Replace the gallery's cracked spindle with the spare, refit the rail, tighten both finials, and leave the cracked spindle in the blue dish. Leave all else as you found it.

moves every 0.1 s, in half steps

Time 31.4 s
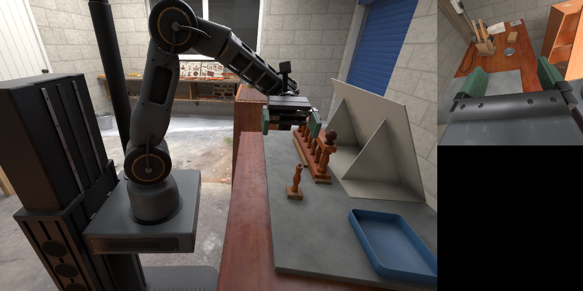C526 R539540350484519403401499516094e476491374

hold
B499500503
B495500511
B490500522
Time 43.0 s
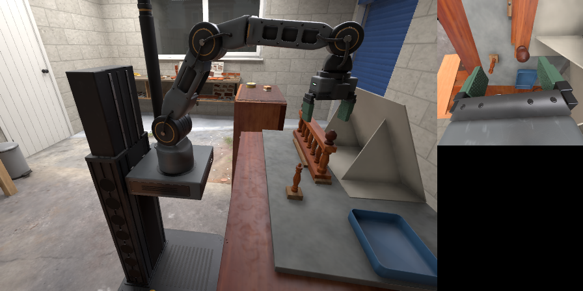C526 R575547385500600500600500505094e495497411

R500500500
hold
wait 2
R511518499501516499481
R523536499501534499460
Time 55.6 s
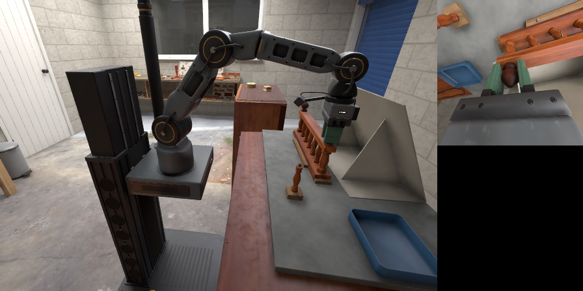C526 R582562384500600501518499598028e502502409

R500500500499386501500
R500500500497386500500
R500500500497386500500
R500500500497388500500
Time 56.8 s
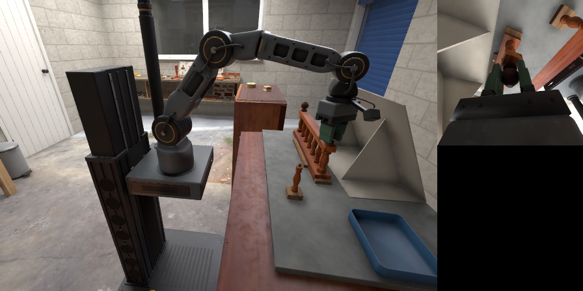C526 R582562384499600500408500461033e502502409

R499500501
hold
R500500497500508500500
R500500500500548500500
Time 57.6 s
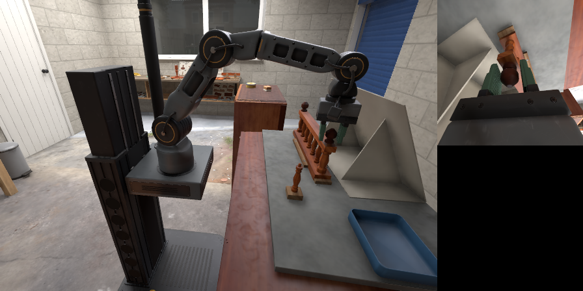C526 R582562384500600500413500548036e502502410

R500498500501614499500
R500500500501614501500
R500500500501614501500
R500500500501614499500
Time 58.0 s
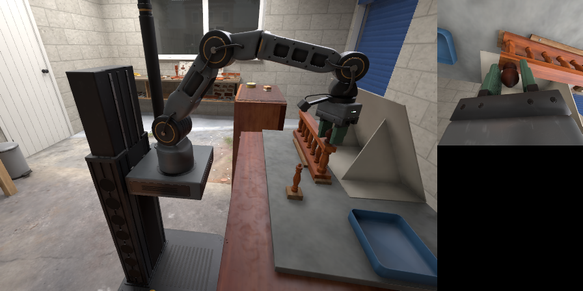C526 R582562384500600500481500598036e502502409

R500500500501614499500
R500500500501614499500
R500500500500612500500
R500500500501612501500
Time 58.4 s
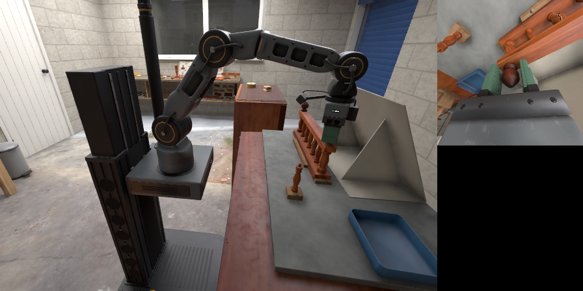C526 R581562384500600500563500578036e502502410

R500500500503614500500
R500500500501614499500
R500500500501614499500
R500500500500614500500
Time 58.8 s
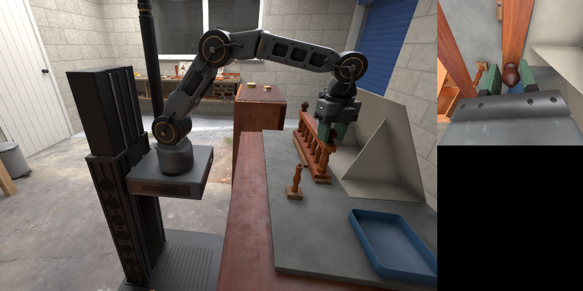C526 R582562384500600500600500501036e502502410

R501500499500606500464
R500500500501564499500
R500500500501522499500
hold
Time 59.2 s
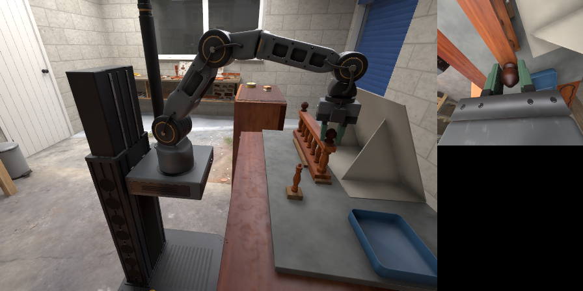C526 R582562384501600500592499462029e501502410

hold
R500500500500498500500
R500500500500490500500
R500498500500452500500
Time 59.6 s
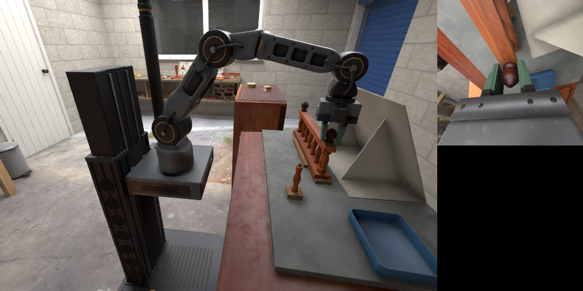C526 R582562384500600500595500470029e502502409

R500498500499410499500
R500498500497390500500
R500498500497386500500
R500498500500386500500
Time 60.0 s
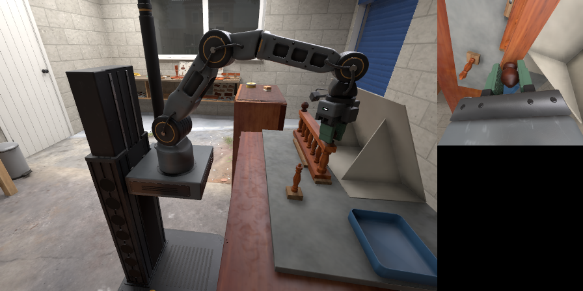C526 R582562384500600500587500550029e502502409

R499498501500386500500
R499498501497386500500
R500498500499386501500
R500498500499388501500
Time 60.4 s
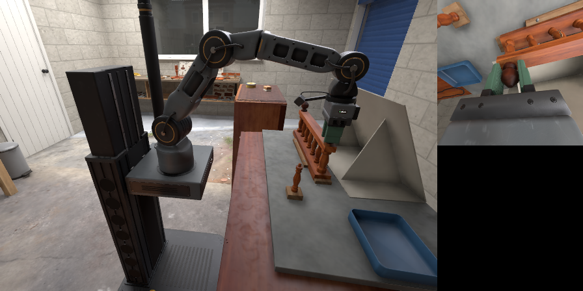C526 R582562384500600501517499598029e502502409

R500498500497388500500
R499498501497386500500
R500498500497386500500
R500498500497386500500
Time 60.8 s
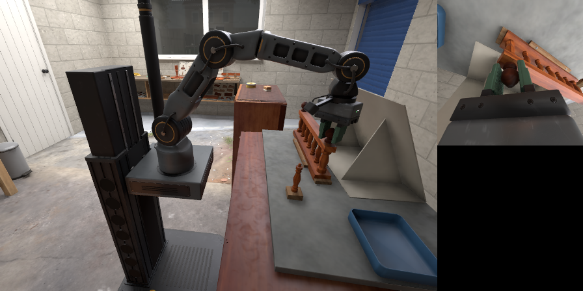C526 R582561384499600501436499577029e502502409

R500498500497386500500
R500498500499386499500
R500498500499386499500
R500498500499388499500
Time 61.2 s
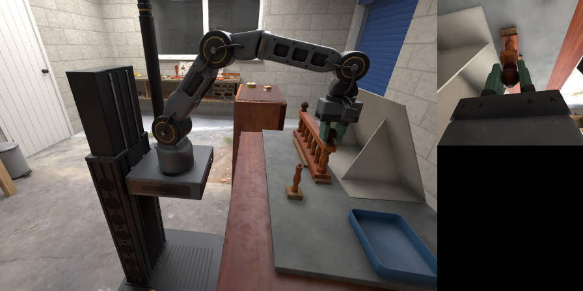C526 R582561384499600500400499500029e502502409

R500498500499396499510
R500498500499434499507
hold
hold
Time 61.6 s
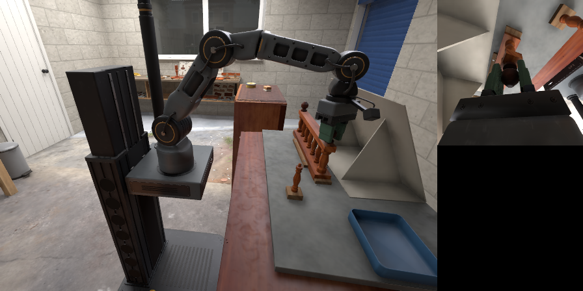C526 R582561384499600500408499461029e502502409

hold
hold
hold
hold
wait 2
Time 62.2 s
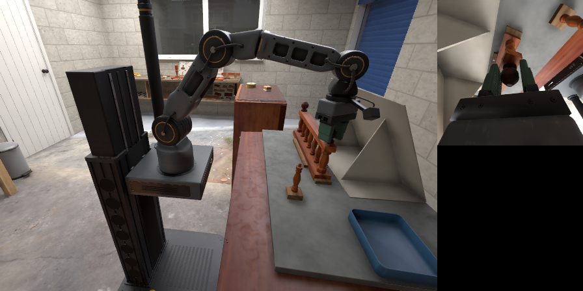C526 R582561384500600500408500461036e502502410

R500500500500548500500
R500500500500596500500
R500500500501612499500
R500500500501614499500
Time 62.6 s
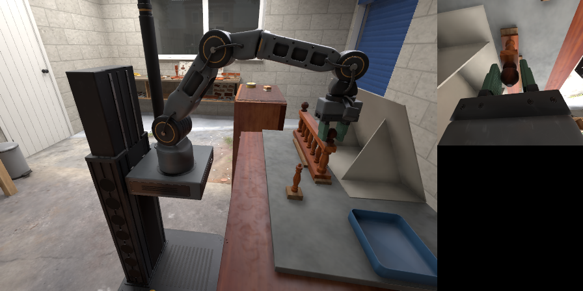C526 R582561384500600500402500518036e502502410

R500500500503614500500
R500502500501612501500
R500500500501612501500
R501500501501614499500
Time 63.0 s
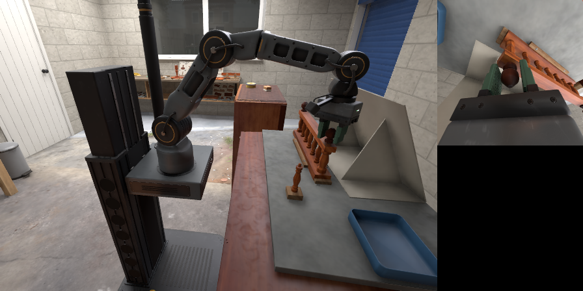C526 R582561384499600500450499587036e502502409

R500500500501614499500
R500500500500612500500
R500500500500612500500
R500500500501614499500
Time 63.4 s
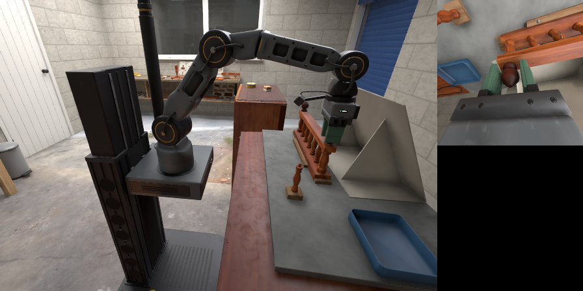C526 R582561384500600500535500594036e502502410

R500500500503614500500
R500500500503614500500
R500500500500614500500
R500498500500614500500
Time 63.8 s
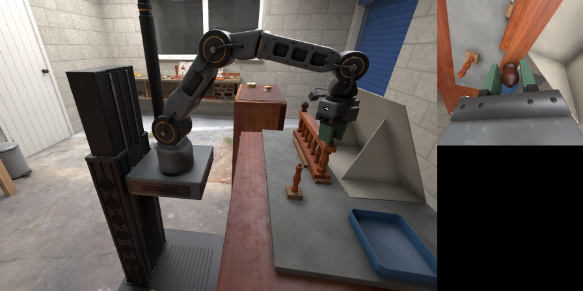C526 R582561384500600500594500533036e502502410

R500500500501614499500
R500500500501606499464
R500500500500564500500
R500500500500522500500
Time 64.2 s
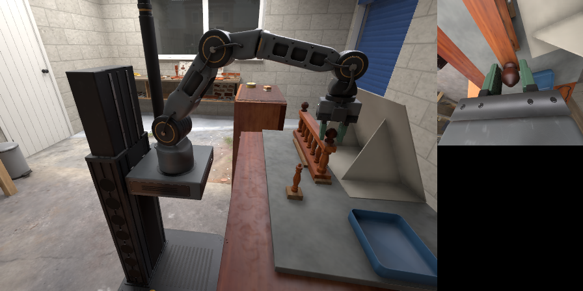C526 R582561384500600500593500464031e502502410

hold
hold
hold
R500500500500492500500
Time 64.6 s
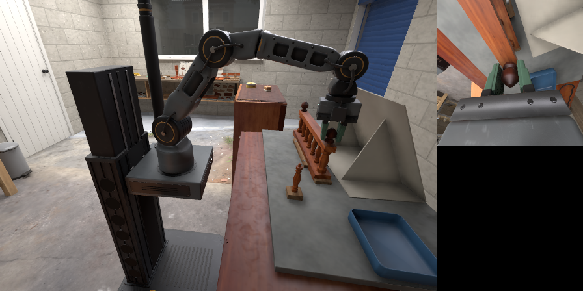C526 R582561384500600500593500463028e502502410

R500500500500450500500
R500500500500408500500
R500500500500390500500
R500500500499388501500
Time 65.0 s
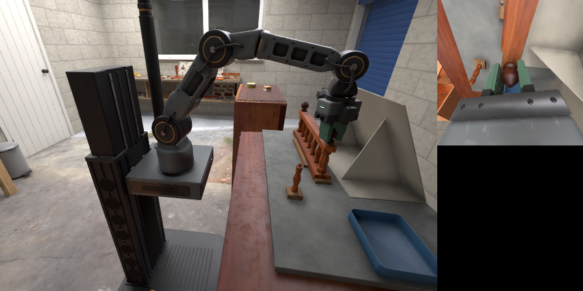C526 R582561384500600500598500519028e502502409

R500500500499386501500
R500500500500386500500
R500500500497388500500
R500500500497388500500
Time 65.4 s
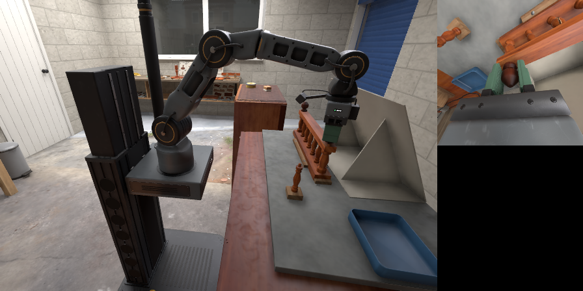C526 R582561384500600501539499592028e502502409

R500500500499386501500
R500500500497386500500
R500500500497386500500
R500500500497386500500
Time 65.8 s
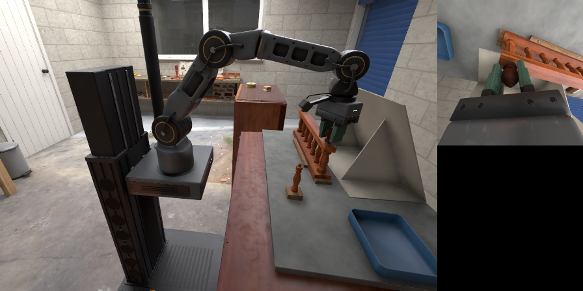C526 R582561384500600501454499589028e502502409

R500500500497386500500
R500500500497386500500
R501500501497388500500
R501500501499388499500
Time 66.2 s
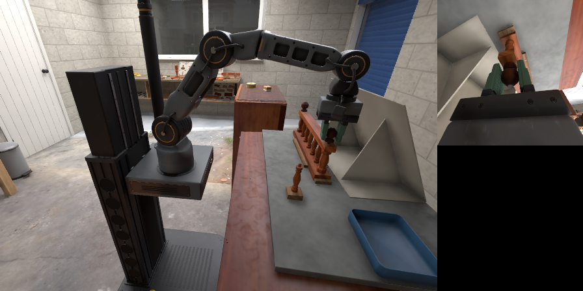C526 R582561384499600500402499522028e502502409

R500500500499386499500
R499498501500394500500
R499496501500436500500
R500494500500478500500
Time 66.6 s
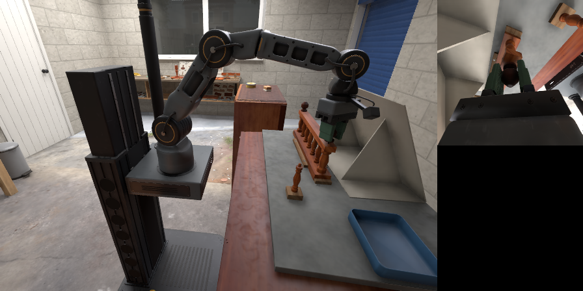C526 R582560384500600500408500462028e502502410

hold
R500498500
hold
hold
R493484502500508500500
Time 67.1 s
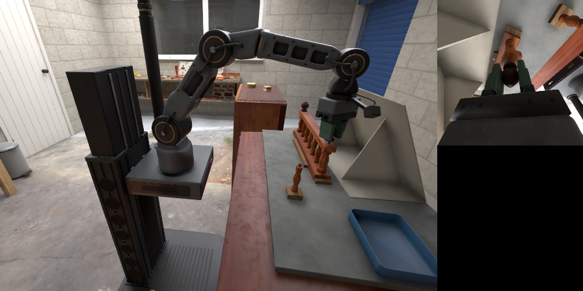C526 R582560384500600500408500461028e502502410

R479470505500520500500
R445478513500548500500
R416494519500576500500
R418510520501592499500
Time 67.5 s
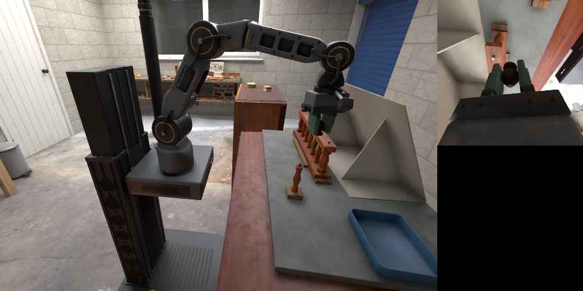C526 R570556386500600500400500496028e491495413

R437528519503598500500
R464552516501602501500
R485566514501602501500
R498576511501590501500
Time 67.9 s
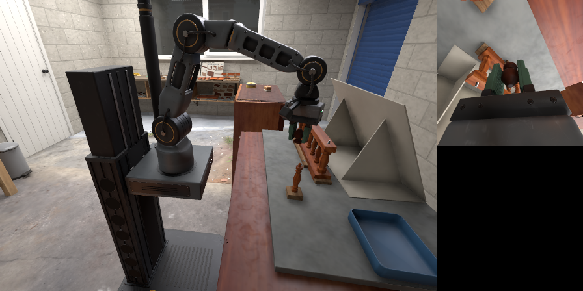C526 R561566390500600500425500567028e484492415

R500582508500576500500
R500582506500554500500
R500578503501532499500
R501568501501518499500
